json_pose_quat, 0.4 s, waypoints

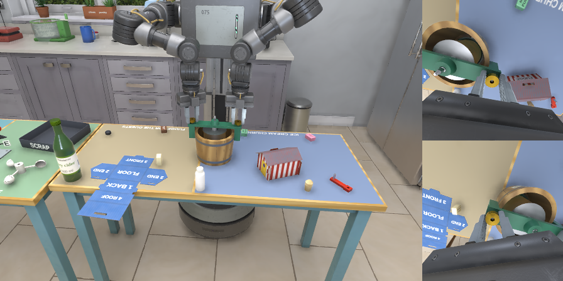R 445 -77 178, 0 0 -100, -53 85 0, 28. L 436 115 178, 0 0 -100, -8 100 0, 28. Base. Camera 1457 124 702, -85 -10 -52, -12 99 1
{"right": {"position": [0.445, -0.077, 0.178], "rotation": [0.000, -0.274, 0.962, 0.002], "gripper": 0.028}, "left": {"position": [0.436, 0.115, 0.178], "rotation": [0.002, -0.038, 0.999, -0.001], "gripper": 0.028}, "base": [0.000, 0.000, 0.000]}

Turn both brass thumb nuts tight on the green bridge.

{"right": {"position": [0.447, -0.077, 0.177], "rotation": [0.001, -0.274, 0.962, -0.001], "gripper": 0.000}, "left": {"rotation": [0.001, -0.011, 1.000, -0.001], "gripper": 0.019}}
